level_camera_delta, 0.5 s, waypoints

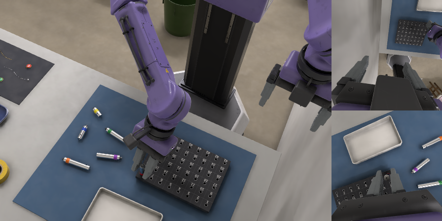R -7 859 381, -25 91 -34, -81 0 59, 23. L 271 593 390, 0 100 0, -86 0 51, 94. Camera 912, 5 84 54, 100 -6 0

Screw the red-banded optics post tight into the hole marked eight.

R500499500500383499500 L499500501
